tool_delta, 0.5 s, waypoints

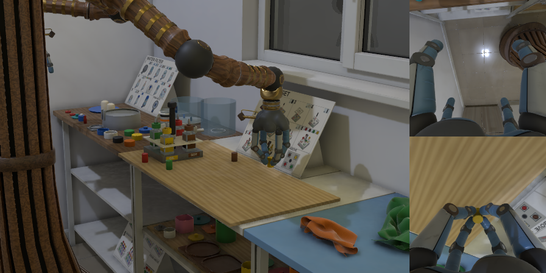R 227 612 2036, 1 100 0, 94 -1 35, 19, tips 0 -19 178, 19 0 178, 0 20 178, -20 0 178. L -772 388 2686, 0 100 0, 94 0 -33, 195, tips 0 110 179, 110 0 179, 0 -110 179, -110 0 179. Base. Camera 698, 0 25 97, 100 0 0

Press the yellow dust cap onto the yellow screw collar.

R595430459501500495484t500508496i489501494m500489494r512499494 L500500500500500500500 B500500500
